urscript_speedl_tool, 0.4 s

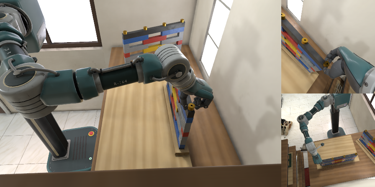R 158 444 398, -2 100 -1, 96 3 29, 22, tips 15 28 124, 24 65 125, 6 65 125, -10 40 64, -22 40 56. Base. Camera 743, -1 70 72, 100 2 0

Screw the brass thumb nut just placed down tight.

speedl(in_tool([-0.002, 0.002, 0.000, -0.01, -0.02, -1.20]), a=5)
rq_move(215)
set_thumb([0.000, 0.006, 0.000])
set_index([0.000, -0.012, 0.000])
set_middle([0.000, -0.014, 0.000])
set_ring([0.000, 0.000, 0.000])
set_little([0.002, -0.003, 0.007])
set_base([0.000, 0.000, 0.000])
